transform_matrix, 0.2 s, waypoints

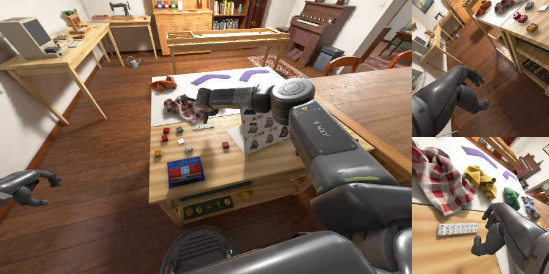R 657 -169 76, 0 -1 -100, 86 -51 0, 28, tips 16 17 107, 16 77 108, 6 44 74, -10 40 66, -22 39 59. L 361 430 131, 0 0 -100, -100 9 0, 42, tips 15 -18 124, 24 -75 125, 7 -75 126, -10 -41 66, -21 -39 60. Base. Head -13 46. Camera 95 -17 587, 64 -16 -75, -23 -97 1
right matrix: 0.508 0.862 -0.004 0.657 0.862 -0.508 -0.007 -0.169 -0.008 0.000 -1.000 0.076; gripper: 0.028; thumb: 0.016 0.017 0.107; index: 0.016 0.077 0.108; middle: 0.006 0.044 0.074; ring: -0.010 0.040 0.066; little: -0.022 0.039 0.059
left matrix: -0.094 -0.996 -0.001 0.361 -0.996 0.094 -0.004 0.430 0.004 0.001 -1.000 0.131; gripper: 0.042; thumb: 0.015 -0.018 0.124; index: 0.024 -0.075 0.125; middle: 0.007 -0.075 0.126; ring: -0.010 -0.041 0.066; little: -0.021 -0.039 0.060
base: 0.000 0.000 0.000
head: -0.234 0.803

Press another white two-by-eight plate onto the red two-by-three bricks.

right matrix: 0.366 0.930 -0.003 0.661 0.930 -0.366 0.000 -0.163 -0.001 -0.003 -1.000 0.069; thumb: 0.016 0.016 0.106; middle: 0.006 0.043 0.074; ring: -0.010 0.040 0.067; little: -0.021 0.040 0.059
left matrix: -0.094 -0.996 0.005 0.361 -0.996 0.094 0.001 0.431 -0.002 -0.005 -1.000 0.131; thumb: 0.015 -0.017 0.124; little: -0.021 -0.039 0.059
base: 0.000 -0.001 -0.001
